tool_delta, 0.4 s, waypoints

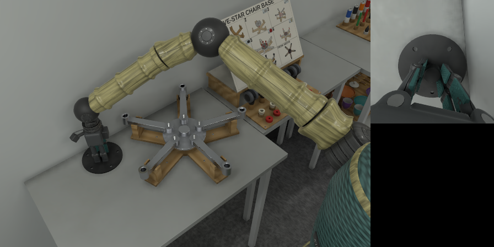R -370 1017 860, 0 100 0, -12 0 99, 34. Camera 1033, -3 71 70, 100 4 0

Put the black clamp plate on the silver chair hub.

R483501387500500500490
